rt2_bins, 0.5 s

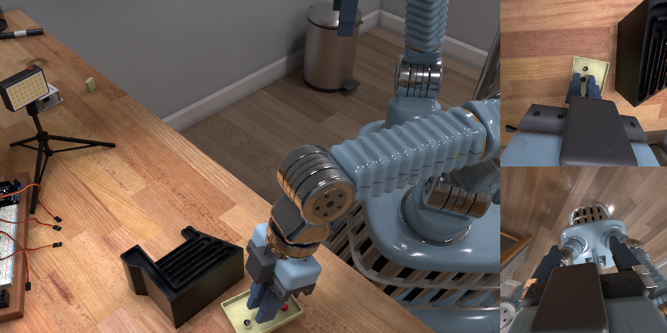R 311 33 963, 0 0 -100, 0 -100 0, 94. L 451 559 784, 27 16 -95, 52 -86 0, 15. Camera 444 938 1410, 4 -73 -68, -100 -4 -1

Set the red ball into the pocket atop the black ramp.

0 128 128 128 128 128 128 0 112 119 132 98 177 124 216
